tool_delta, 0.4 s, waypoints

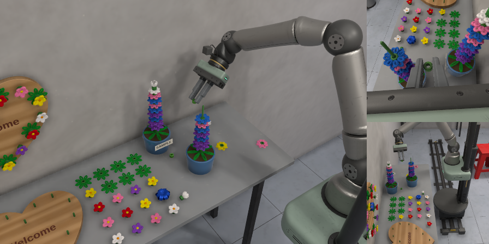R 47 797 1025, -55 64 -54, -70 0 71, 15. Camera 1050, 1 66 75, 100 -1 0

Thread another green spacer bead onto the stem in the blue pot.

R559445483498500501495
